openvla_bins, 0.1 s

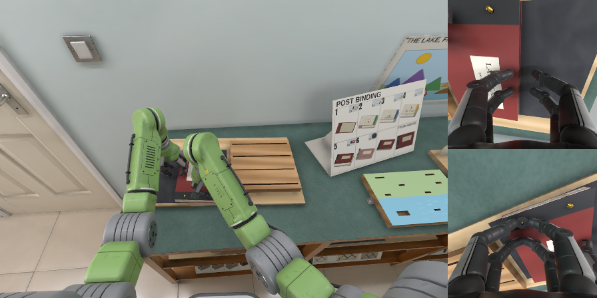R -51 145 756, 2 58 81, -94 -26 21, 14, tips 17 -15 146, 18 15 146, -18 5 145, -18 -4 145. L -182 78 817, 14 63 77, -99 8 12, 28, tips 18 22 146, 18 -22 146, -18 -23 146, -18 21 147. Base. Camera 729, 0 -63 -77

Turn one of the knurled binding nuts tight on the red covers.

130 128 128 128 140 143 1 128 128 128 128 128 128 128 128 128 128 128 128 128 128 128 128 128 128 71 128 128 128 128 128 128 128 128 128 128 128 128 128 128 128
